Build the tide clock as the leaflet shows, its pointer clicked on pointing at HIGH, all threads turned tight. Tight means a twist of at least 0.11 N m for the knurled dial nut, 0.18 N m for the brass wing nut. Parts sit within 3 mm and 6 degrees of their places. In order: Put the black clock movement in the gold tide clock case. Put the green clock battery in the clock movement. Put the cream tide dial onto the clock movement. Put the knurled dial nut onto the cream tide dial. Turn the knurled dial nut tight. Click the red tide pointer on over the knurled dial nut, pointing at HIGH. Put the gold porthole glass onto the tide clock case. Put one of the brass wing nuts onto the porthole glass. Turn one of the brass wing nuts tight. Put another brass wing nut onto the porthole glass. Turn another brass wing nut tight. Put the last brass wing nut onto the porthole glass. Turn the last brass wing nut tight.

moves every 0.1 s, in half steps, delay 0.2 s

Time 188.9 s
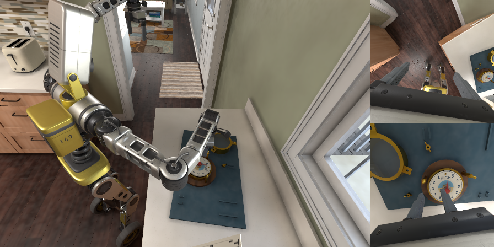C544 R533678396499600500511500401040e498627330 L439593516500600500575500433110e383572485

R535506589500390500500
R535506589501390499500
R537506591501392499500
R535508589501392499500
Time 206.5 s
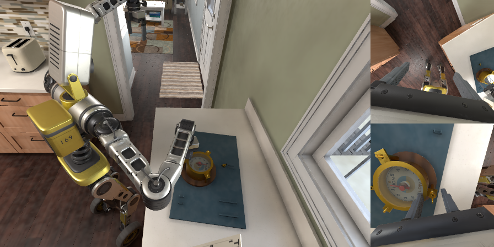C544 R508685384500600500407500463044e486630316 L438593516500600500575500434110e383573485

R500498500500392500500
R500498500500392500500
R500500500500392500500
R500500500500392500500
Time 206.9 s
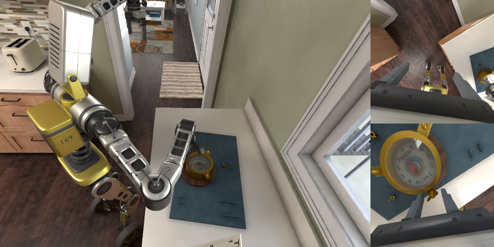C544 R508685384500600500461500408044e486631316 L439593516500600500575500433110e383573485

R500498500500392500500
R500498500500392500500e499504501
R500500500500392500500 Le496496504
R500500500500392500500e499502501
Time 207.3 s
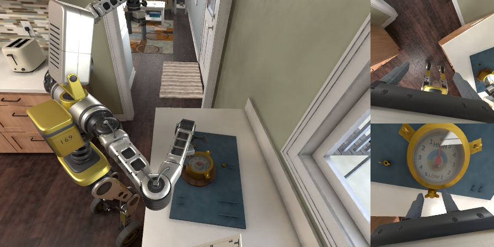C544 R508685384500600500538500408044e485630316 L439593516500600500575500434110e383573485

R500500500500392500500
R500500500500392500500
R500500500500392500500
R500500500500392500500
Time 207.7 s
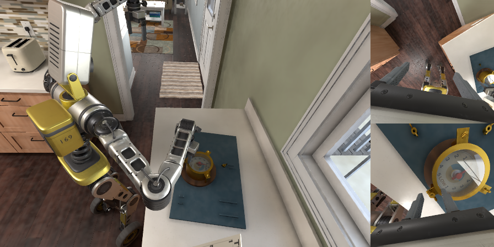C544 R508684384500600500593500463044e486630316 L439593516500600500575500434110e383572485

R500500500500392500500e499506501
R500500500500392500500
R500500500500392500500
R500500500499392501500
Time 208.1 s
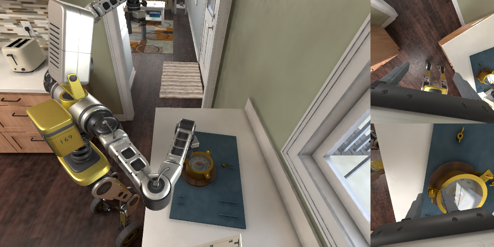C544 R508685384500600500591500541044e485630316 L438593516500600500575500434110e383572485

R500500500500392500500
R500500500500392500500
R500500500500392500500e499502501
R500500500500392500500
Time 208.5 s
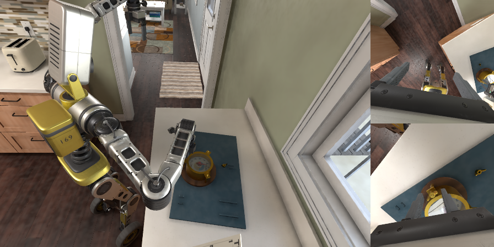C544 R508685384500600500534500594044e486630316 L439593516500600500575500434110e383573485

R500500500500392500500
R500500500500392500500
R500500500500392500500e500502503
R500500500500400500500
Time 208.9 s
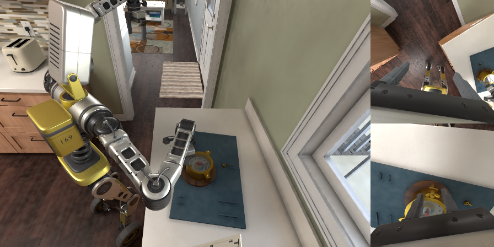C544 R508684384500600500457500590044e485630316 L439593516500600500575500434110e383573485

R500500500500436500500
hold
hold
R500500500500500500463
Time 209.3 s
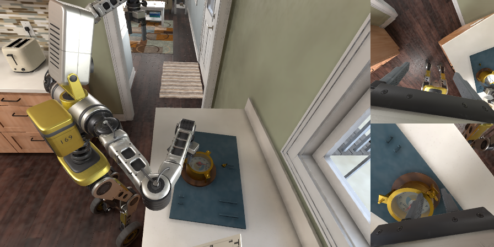C544 R508684384500600500414500552044e485630316 L438593516500600500575500434110e383573485

hold
hold
hold
hold
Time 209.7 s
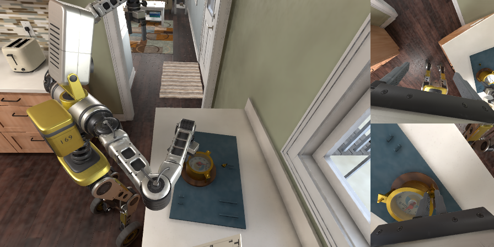C544 R508684385500600501414500551013e485630316 L439593516500600500575500434110e383573485

hold
R501500499500546500500
R501500499500592500500
R501500499500610500500e499506501
R500500500499610501500 Le497496500
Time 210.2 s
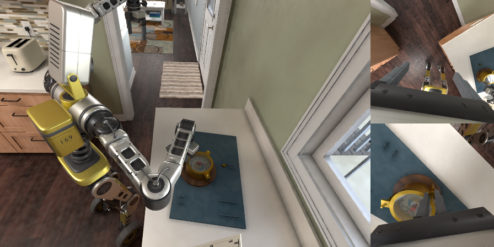C544 R508684385500600501428500569013e485630316 L438593516500600500575500434110e383573485

R500500500499610501500
R500500500500610500500e497502500
R500500500499610499500
R500500500499610499500
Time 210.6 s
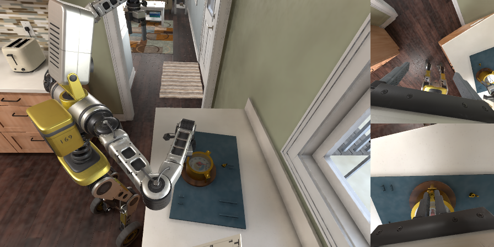C544 R508684384500600500500500600013e486630316 L439593516500600500575500433110e383572485

R500500500500610500500
R500500500500610500500
R500500500500610500500e497504500
R500500500500610500500
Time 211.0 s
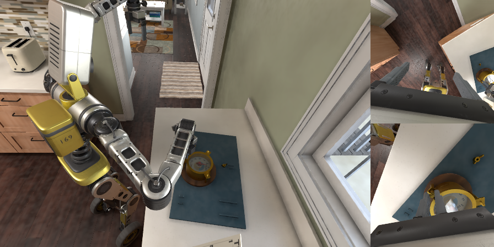C544 R508685384500600500573500569013e486630316 L439593516500600500575500434110e383572485

R500500500500610500500
R500500500500612500500
R500500500500612500500
R500500500500610500500e497506500
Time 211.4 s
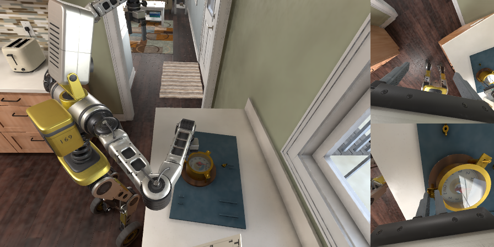C544 R508685384500600500600500494013e486630316 L439593516500600500575500434110e383572485

R500500500500610500500
R500500500500610500500
R501500499500610500500
R501500499499610499500
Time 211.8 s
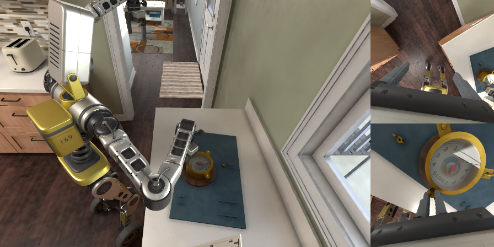C544 R508685384500600500564500423013e485631316 L438593516500600500575500434110e383572485

R501500499499610499500
R501500499500610500500e499506501
R501500499500612500500
R501500499500612500500
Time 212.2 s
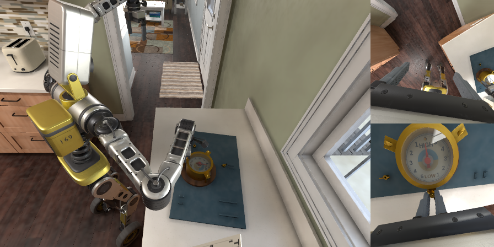C544 R508685384500600500489500401013e485630316 L438593516500600500575500434110e383572485

R501500499500610500500
R501500499500610500500
R501500499499610501500
R501500499499604501500e499506501
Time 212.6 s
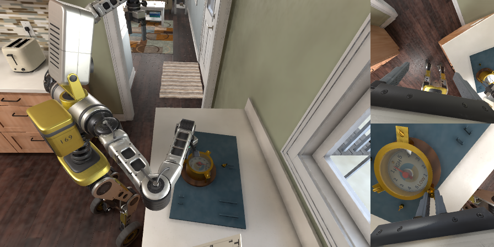C544 R508685385500600501420500440013e485630316 L438593516500600500575500434110e383573485

R501500499500566500500
R501500499500522500531
R501500499500492500500
R501500499499472499500
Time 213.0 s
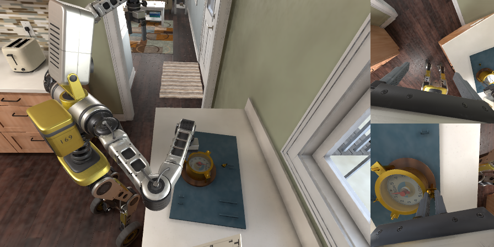C544 R508685385500600500400500495013e485631316 L439593516500600500575500434110e383573485

R500500500500442500500
R499500501500414500500
R499500501500400500500
R500500500500398500500
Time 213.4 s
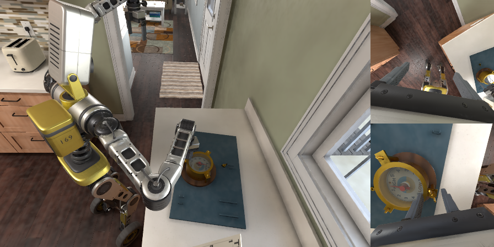C544 R508685384500600500406500466044e485630316 L439593516500600500575500434110e383573485

R500500500500398500500
R500500500500398500500e499504501
R500500500500396500500
R500500500500396500500
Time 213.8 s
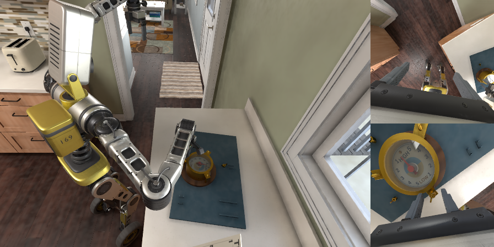C544 R508685384500600500455500411044e486630316 L439593516500600500575500434110e383573485

R500502500500398500500
R500500500500398500500
R500500500500398500500e497504500
R500500500500398500500
